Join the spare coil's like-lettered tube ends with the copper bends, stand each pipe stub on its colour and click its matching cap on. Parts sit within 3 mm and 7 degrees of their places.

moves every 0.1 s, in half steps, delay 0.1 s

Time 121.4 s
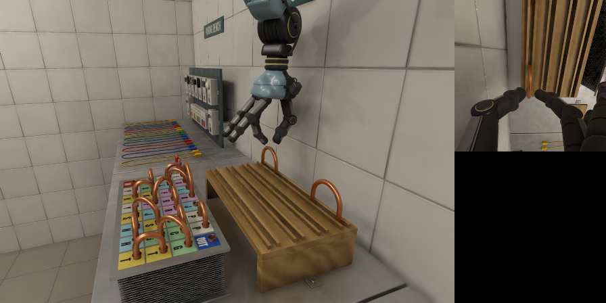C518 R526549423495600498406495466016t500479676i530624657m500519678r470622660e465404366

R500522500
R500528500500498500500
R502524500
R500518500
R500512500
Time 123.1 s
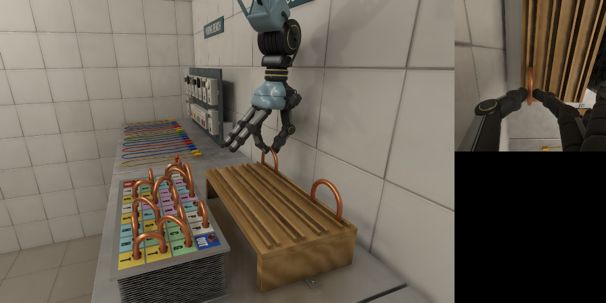C518 R527556423495600498406495466007t500484676i530624658m500514678r470620661e465409367

R494464496t500503499i500497502
R475454486e496446474
R450454473i500498501m500497499e494430464
R431456460i500497503r500505496e489418459
R417460451e485414459
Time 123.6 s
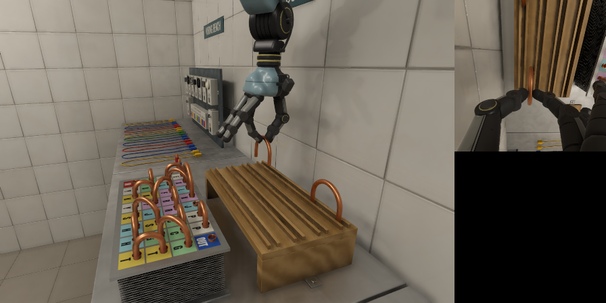C518 R519546419496600498406495466006t500484676i530618662m500514678r470614666e464398362

R409466450e481418461
R406470448i500502499
R404472448500502502500
R404474448
R404476446
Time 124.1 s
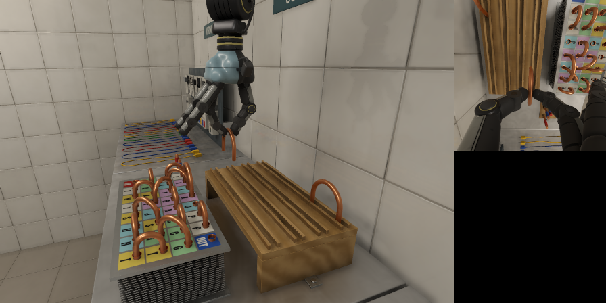C518 R492536404496600499406496467006t500484676i530618663m500514678r470617664e457371353

R404478448
R404482448
R404486446500500500500
R404490448
R407496450
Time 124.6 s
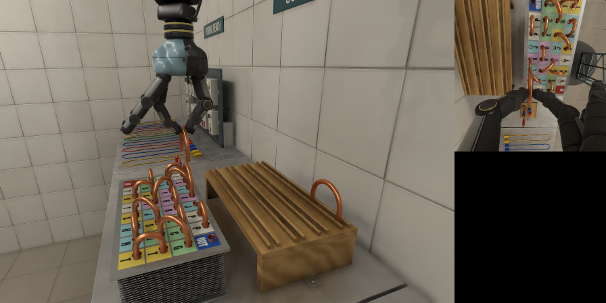C518 R469532391497600499406497467006t500484676i530618663m500514678r470617664e451357353

R425506459
R446512469e494492538
R456516475e500502534
R456516475e501504544
R463520480e510516503
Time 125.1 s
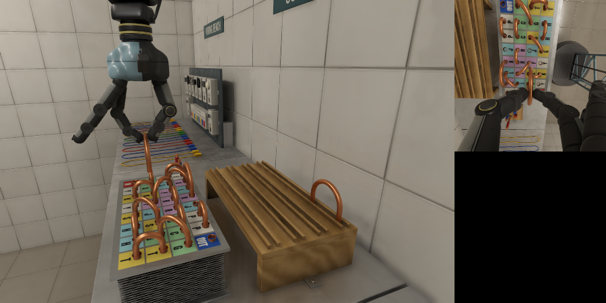C518 R452534381497600499406497467006t500484676i530618663m500514678r470617664e447350365

R475526488e519532451
R483532487e524540436
R485532487
R484530495
R490532499
